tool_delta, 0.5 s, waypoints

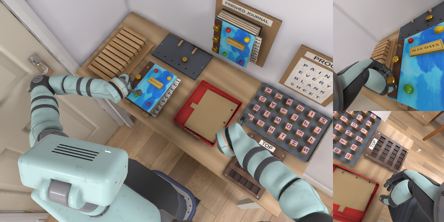R 74 867 228, -38 71 59, 39 71 -59, 20, tips 13 23 104, 20 56 105, 5 56 105. L -281 966 494, 0 100 0, 14 0 -99, 15, tips 13 -26 104, 20 -53 105, 5 -54 105. Base. Camera 1029, -12 92 36, 99 12 0

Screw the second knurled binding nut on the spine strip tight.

R500500500500500500501t500499500i501500500m500501500 L499500501499500619485t501484494i498507498m500509496 B500500500
